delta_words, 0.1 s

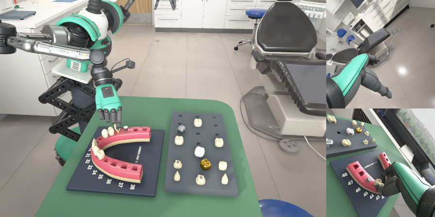R -161 492 657, -1 100 0, 37 0 -93, 7, tips 15 32 124, 15 63 125, 7 45 63, -11 43 56, -22 42 51. L 8 305 1630, 0 100 0, -99 0 11, 96, tips 15 12 123, 21 -106 124, 4 -106 125, -13 -107 122, -28 -104 102. Base. Camera 584, 0 55 84, 100 1 0

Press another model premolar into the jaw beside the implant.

R left 1 down 5 close 7t502519494i503482494m500500500r500500500l501500500
